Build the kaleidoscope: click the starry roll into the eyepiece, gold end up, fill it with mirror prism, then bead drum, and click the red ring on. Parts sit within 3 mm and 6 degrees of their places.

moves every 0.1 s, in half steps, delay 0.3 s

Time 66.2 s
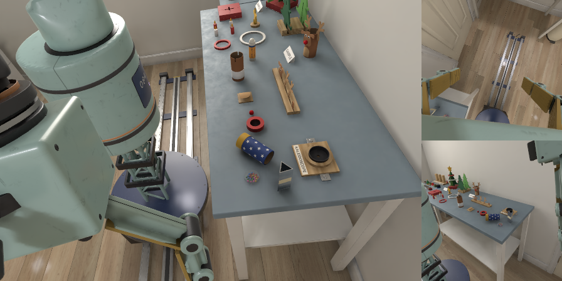C549 R464586257509595470403502476176e439399329

hold
B500502500
B500507500
B500513500
B500520500
B500527500
B500533500
B500539500
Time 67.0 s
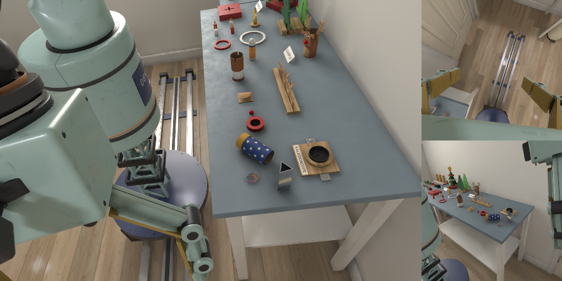C549 R464586261509595470403502476176e439399331

B499545500
B499550500
B500554500
B500557500
B500561499
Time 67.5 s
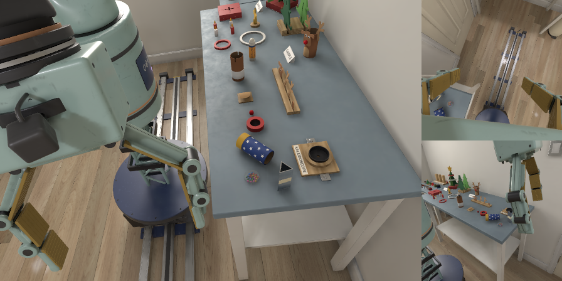C549 R463586279509595470403501476176e437399350

B500564499
B499566500
B499568500
B500569500
B500569500
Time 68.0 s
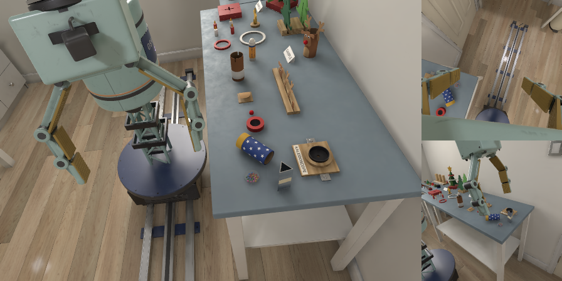C549 R461586314509595470403501476176e436399382

B499568500
B499567500
B500565500
B500563500
B499560499
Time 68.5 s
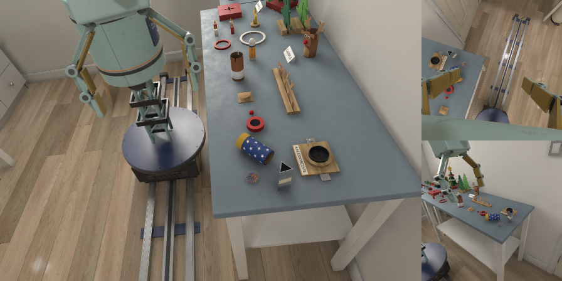C549 R459586347509595470403501476176e434399419

B499556499
B500552500
B500547500
B500542500
B500536500
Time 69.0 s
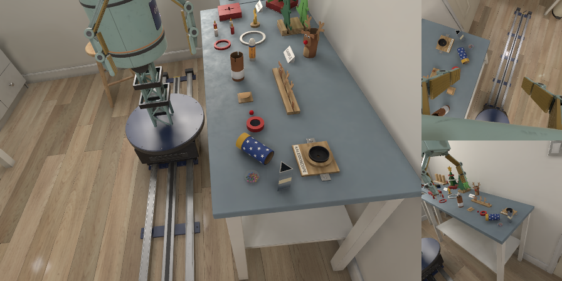C549 R457586383509595470403502477176e431399453

B499530500
B499524500
B500518500
B500511500
hold
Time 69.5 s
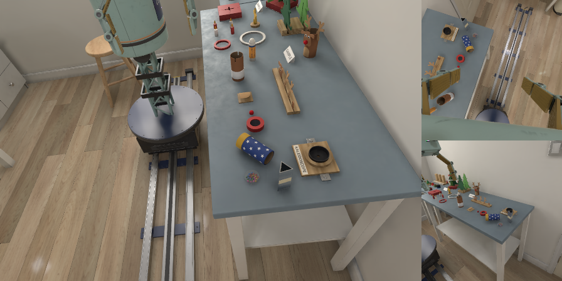C549 R456586404509595470403501477176e430399475

hold
hold
hold
hold
hold
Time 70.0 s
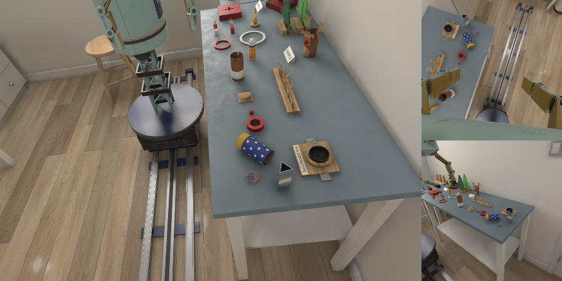C549 R456586407509595470403502477176e430399480

hold
R515512490498494499460
R533526477498488499460
R554542459496482498460
R570548447496476495500
R580548437492474493460
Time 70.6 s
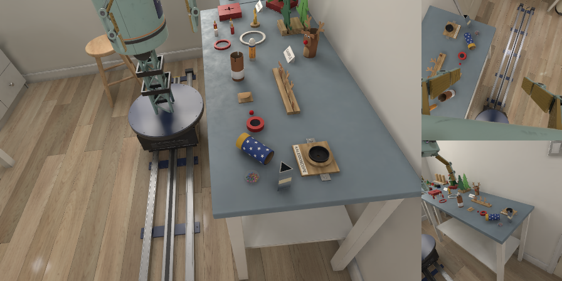C549 R458588406510595470404502474176e431399478

R580550437490474493460
R581548435490476493460
R578550436489476492460
R576556439488476493469
R574560440488478493500
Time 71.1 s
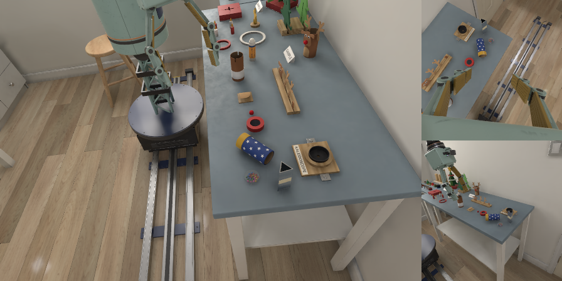C549 R477602392519593469412503453116e441414463

R568570446489478494500
R560574453489478494500
R544564465492484493500
R529546477494490494500
R513522489495494497500
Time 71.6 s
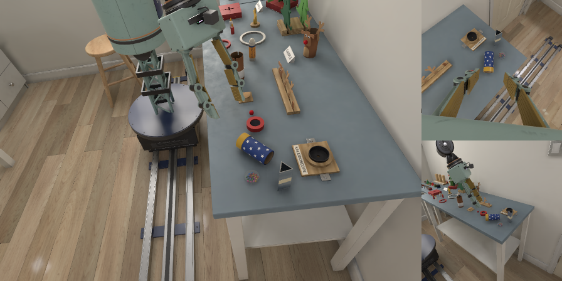C549 R496620377528590468423501436078e452433448

hold
hold
hold
R508510493
R517522486499500497500
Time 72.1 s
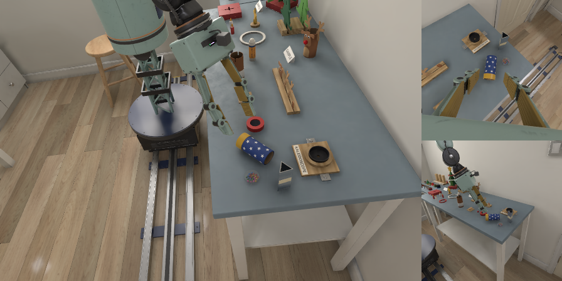C549 R501629373532589467428500430078e456444441

R531540476
R540552469498498499500
R540560469
R530564473
R519550483
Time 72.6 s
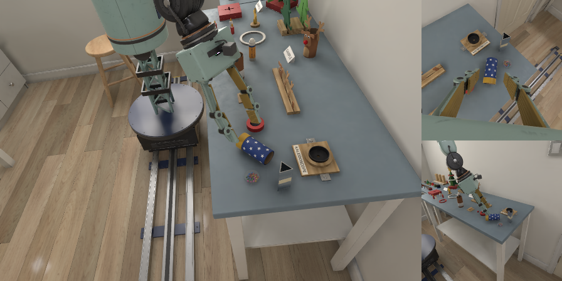C549 R506635370533588467428500430078e458449439

R507534490
R501518498
R500514500
R500508500
hold
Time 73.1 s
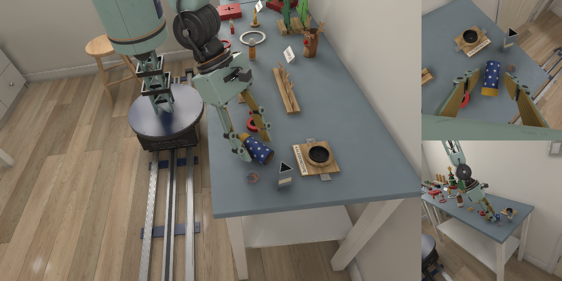C549 R512648365533588466429500430078e464464433

hold
hold
R500500500500500500464
hold
hold
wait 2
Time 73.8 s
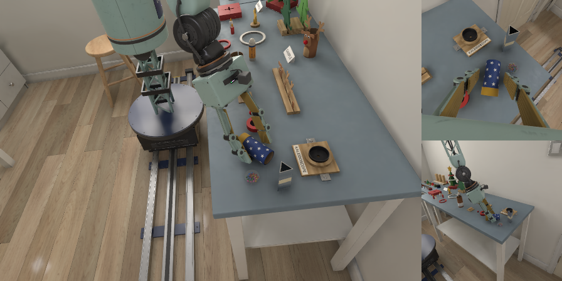C549 R512649365533588466429500430078e464465432

hold
R500500500500502500500
R500496500502506496500
R501492498506514494496
R503484499509526487500
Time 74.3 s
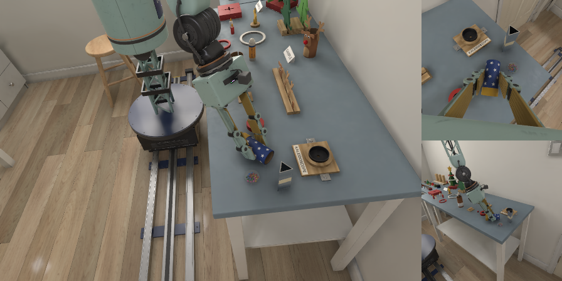C549 R512649365533588466429500430045e464465432

R504478500511536479500
R507474499513544475500
R511474497516546475500
R515474497517546473500
R518474496516544470500
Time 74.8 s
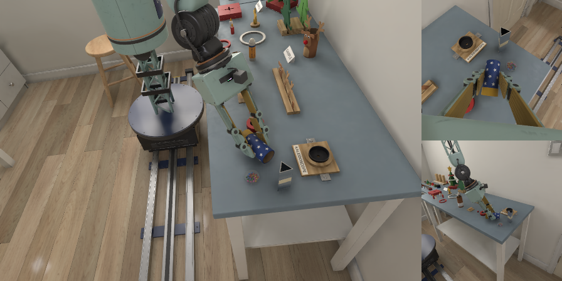C549 R513646365535587465417511445044e463463433

R523476496516544470500
R525478496518544471500
R526478494518544471500
R529480493519544469500
R531482494520544468500
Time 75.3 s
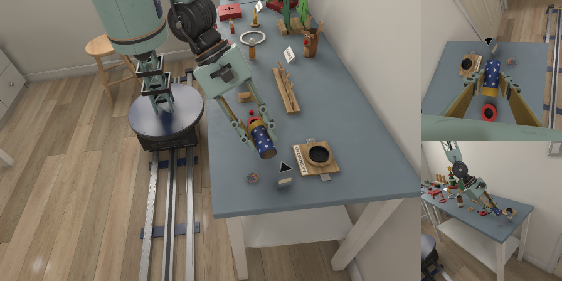C549 R517639364541582461409540488044e463459435

R532484495520542468500
R535486494520542468500
R535488494520542468500
R533488493523540467500
R533488493523540467500
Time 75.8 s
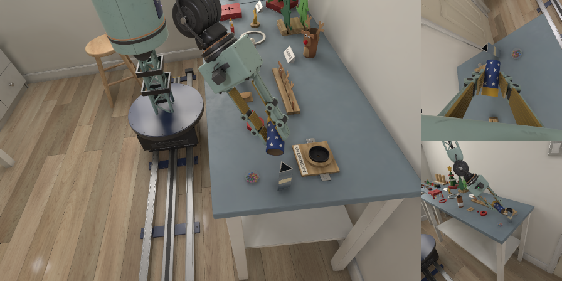C549 R525634362547578458429561533044e465458437

R535492494524538465500
R538494493524538465500
R536496492524538465500
R535496494525538466500
R532500495525538466500
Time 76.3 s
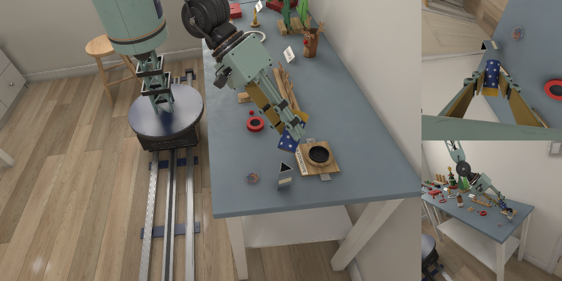C549 R533631361552572455465567566044e468460437

R531502494525536466500
R531504494526536464500
R530504496526536464500
R528506495528534465500
R523510495528534465500
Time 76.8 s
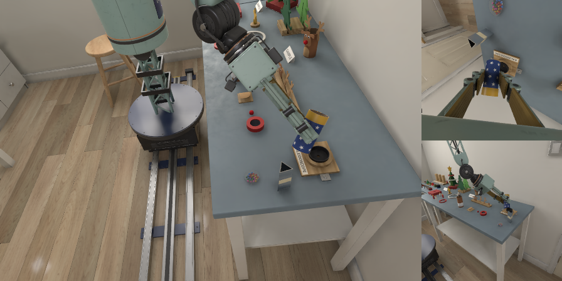C549 R544630359557566451517549586044e473465437

R518512496527532467500
R515510497522528471500
R510508499516520479500
R507506499509512487500
R503502499506504494500
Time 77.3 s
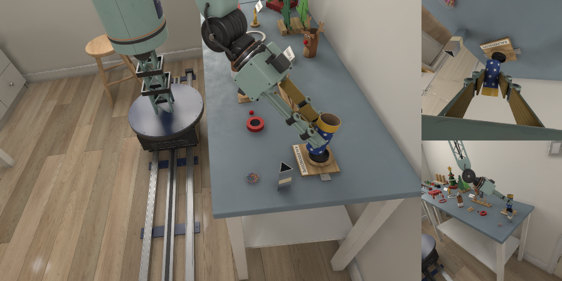C549 R551632357561560448556514582044e477471437

hold
hold
R500500500500500500500
R500502500
R501514503
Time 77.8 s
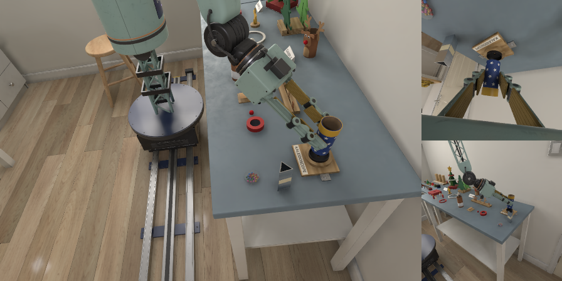C549 R552634357562558447565500576044e478474436

R501524503
R499524502500502500500
R500516500
R501510498
hold
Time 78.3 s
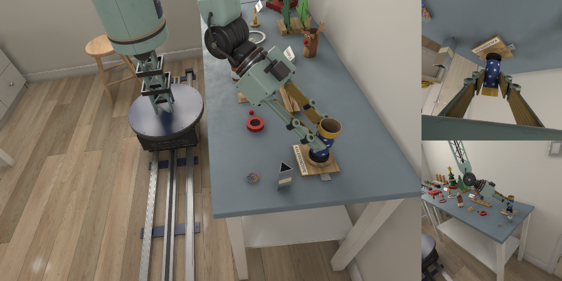C549 R552636357562558448565500576044e479476436

R503502499498500499500
R503502499496500498500
R500508500494500494500
R496512503491500491500
R495514504491500488500
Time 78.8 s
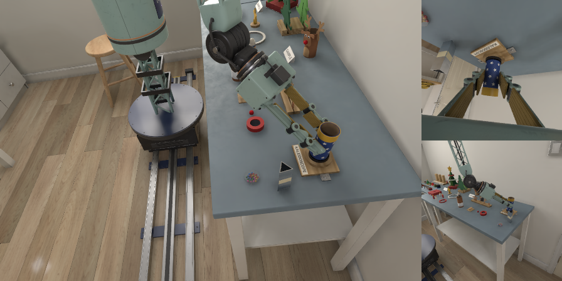C549 R553639357562558447565500576044e479478435

R494516506491500491500
hold
R497502501499500497500
hold
hold
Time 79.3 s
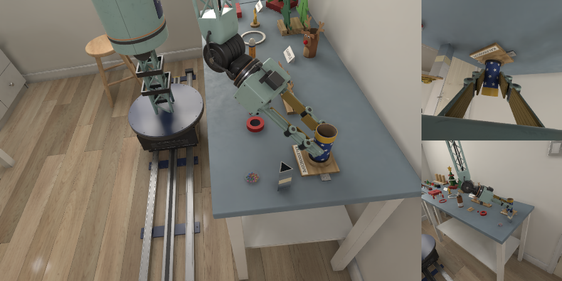C549 R552642358565550443565500576044e480486433

R500500500500500500524
R500500500
hold
hold
hold
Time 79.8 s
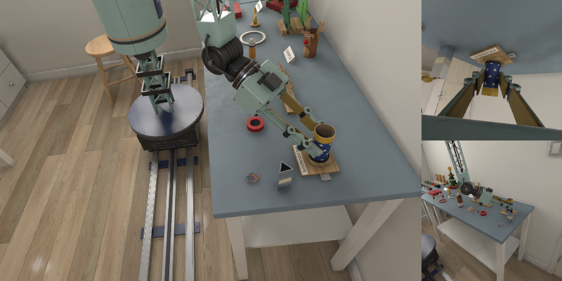C549 R552642358566549443565500576044e480486432

hold
R500500500501500503500
R501496498502500508500
R503492499506500515500
R503484499511502522500
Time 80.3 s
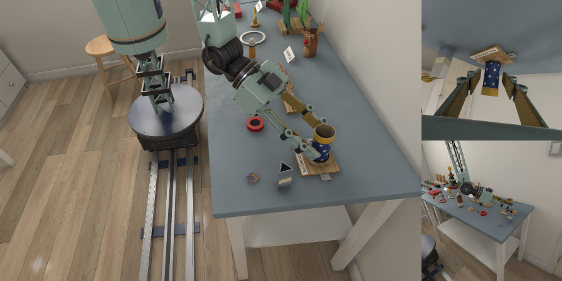C549 R552642358566549443565500576068e480487432

R503478499513504530500
R504474500518504535500
R504474500519504536500
R503474499519504536500
R504474500520504534500
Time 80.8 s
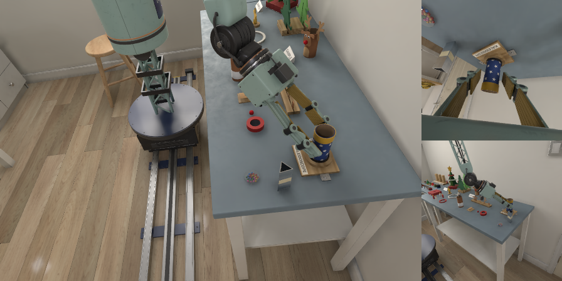C549 R552639358555564447566506575068e481476437

R504474500523506533500
R502472496523506533500
R503474495525506530500
R503474490529506527500
R504476493530504525500
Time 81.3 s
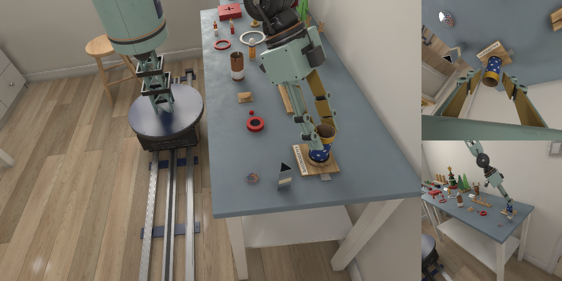C549 R553632358531586459566511574068e485464446

R505478496529504522500
R503478495530504521500
R503482495530504516500
R502486496526502512500
R499492497517502507500
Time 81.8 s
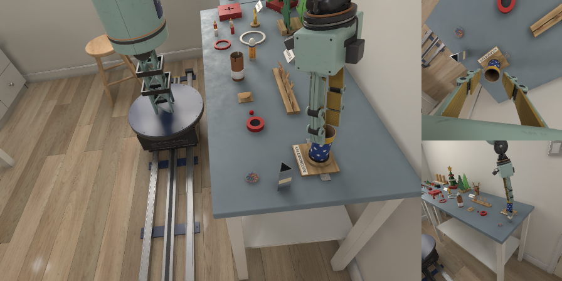C549 R554625357508598483566507574068e489469446

R501498498508500502500
hold
hold
hold
hold
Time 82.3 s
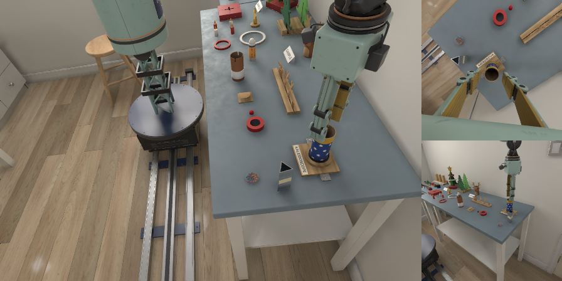C549 R554622356500600500567500574068e491484440

hold
R500500500500500500460
R500500500500500500460
R500500500500500500460
hold
R500500500500500500460
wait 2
